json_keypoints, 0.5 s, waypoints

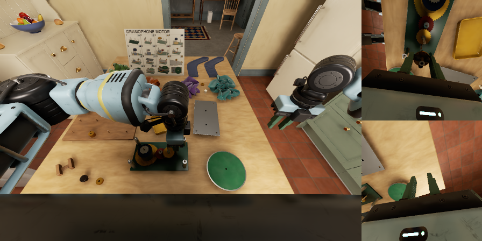R 442 -359 165, 0 0 -100, -16 -99 0, 28. L 388 17 130, 1 1 -100, 100 0 1, 39. Base. Head 0 52. Camera 177 0 532, 62 0 -79, 0 -100 0
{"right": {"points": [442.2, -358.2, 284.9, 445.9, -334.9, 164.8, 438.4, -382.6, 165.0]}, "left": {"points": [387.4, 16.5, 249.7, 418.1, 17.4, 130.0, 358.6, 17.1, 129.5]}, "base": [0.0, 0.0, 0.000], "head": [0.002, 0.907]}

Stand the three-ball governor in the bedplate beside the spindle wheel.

{"right": {"points": [442.2, -358.1, 284.9, 445.8, -334.8, 164.8, 438.3, -382.5, 165.0]}, "left": {"points": [385.6, 17.5, 217.8, 414.4, 17.4, 98.2, 360.0, 17.1, 97.4]}, "base": [0.1, 0.2, 0.000]}
